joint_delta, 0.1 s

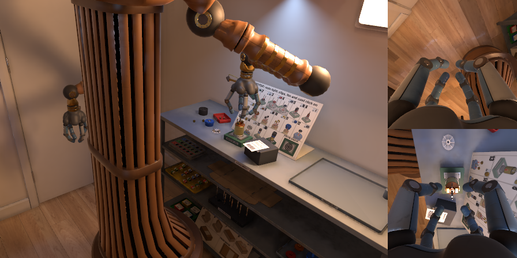R joints 49 66 -106 125 61 -91 121, 494 -122 973, 1 0 -100, 74 -67 0, 75, tips 0 -47 179, 47 0 179, 0 47 179, -47 0 179. L joints 44 44 127 102 -35 -76 20, -115 559 702, 0 0 -100, 98 17 0, 30, tips 0 25 179, 24 0 179, 0 -25 179, -25 0 179. Torso joints 483. Base. Camera -652 -1023 1589, 60 66 -45, 76 -65 5

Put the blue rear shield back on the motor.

R464509550513537461550503t500499500i501500500m500502500r498500500 L500500500501500500500501t500500501i500500500m500500500r500500500 B500500500
